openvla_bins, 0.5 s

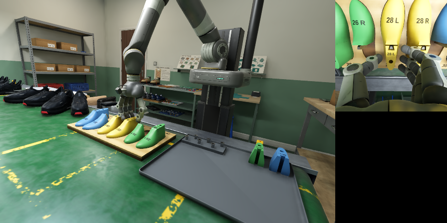R -171 27 771, -7 96 26, -83 -20 51, 46, tips 0 -36 175, 30 33 178, 0 34 178, -30 33 178. Base. Camera 317, 7 -96 -26

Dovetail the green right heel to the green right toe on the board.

187 115 100 128 128 128 78 128 128 128 128 128 128 128 128 128 128 128 128 128 128 128
